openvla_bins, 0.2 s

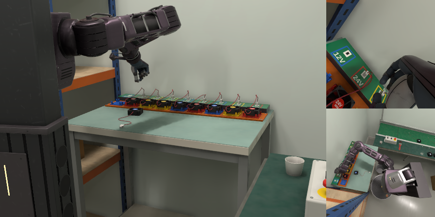R -102 -116 1548, 15 96 23, 31 -27 91, 9, tips 14 24 91, 15 54 91, 6 36 62, -8 33 55, -18 33 50. Base. Camera 379, -3 -97 -25

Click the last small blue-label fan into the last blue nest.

126 134 96 131 118 141 28 128 128 128 128 128 128 128 128 128 128 128 128 128 128 128 128 128 128
